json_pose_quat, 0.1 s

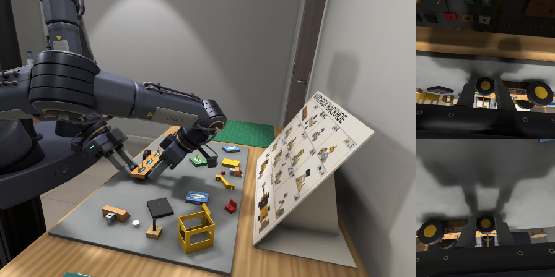R 439 -46 32, -62 -1 -78, 1 -100 0, 29. L 360 -46 29, 69 0 -72, 1 100 0, 29. Base. Camera 686 -622 369, -17 92 -35, 98 21 7
{"right": {"position": [0.439, -0.046, 0.032], "rotation": [0.004, 0.945, 0.006, -0.328], "gripper": 0.029}, "left": {"position": [0.360, -0.046, 0.029], "rotation": [0.371, 0.002, 0.929, -0.001], "gripper": 0.029}, "base": [0.000, 0.000, 0.000]}

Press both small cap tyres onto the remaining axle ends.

{"right": {"position": [0.428, -0.045, 0.030], "rotation": [0.005, 0.941, 0.010, -0.338], "gripper": 0.000}, "left": {"position": [0.372, -0.045, 0.029], "rotation": [0.377, 0.000, 0.926, -0.001], "gripper": 0.001}}
